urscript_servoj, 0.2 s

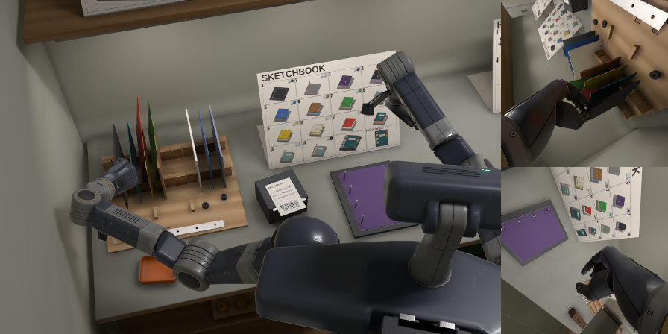R joints -23 90 -44 25 22 -99 -15, 621 19 290, -10 -65 -75, 73 47 -50, 9, tips 15 30 124, 15 64 126, 6 44 74, -10 40 66, -21 39 60. L joints 79 60 -3 37 65 -83 -157, 392 774 187, 67 58 -46, -61 79 11, 0, tips 15 -39 124, 24 -54 125, 5 -54 125, -10 -42 57, -22 -41 51. Torso joints 602. Base. Camera -494 141 1422, 61 18 -77, 23 -97 -4
servoj([-0.3969, 1.5664, -0.7651, 0.4389, 0.3822, -1.7296, -0.2554]) # right
rq_move(231) # right
set_thumb([0.015, 0.030, 0.124]) # right
set_index([0.015, 0.064, 0.126]) # right
set_middle([0.006, 0.044, 0.074]) # right
set_ring([-0.010, 0.040, 0.066]) # right
set_little([-0.021, 0.039, 0.060]) # right
servoj([1.3861, 1.0420, -0.0441, 0.6499, 1.1431, -1.4432, -2.7369]) # left
rq_move(255) # left
set_thumb([0.015, -0.039, 0.124]) # left
set_index([0.024, -0.054, 0.125]) # left
set_middle([0.005, -0.054, 0.125]) # left
set_ring([-0.010, -0.042, 0.057]) # left
set_little([-0.022, -0.041, 0.051]) # left
set_torso([0.602])
set_base([0.000, 0.000, 0.0000])

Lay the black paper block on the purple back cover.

servoj([-0.3959, 1.5655, -0.7650, 0.4416, 0.3823, -1.7306, -0.2548]) # right
set_index([0.016, 0.064, 0.126]) # right
servoj([1.3950, 1.0799, -0.0401, 0.7448, 1.1331, -1.5078, -2.6229]) # left
set_thumb([0.018, -0.068, 0.110]) # left
set_index([0.020, -0.040, 0.119]) # left
set_middle([0.005, -0.040, 0.116]) # left
set_ring([-0.011, -0.042, 0.057]) # left
set_little([-0.022, -0.042, 0.051]) # left
set_base([0.000, 0.000, -0.0001])
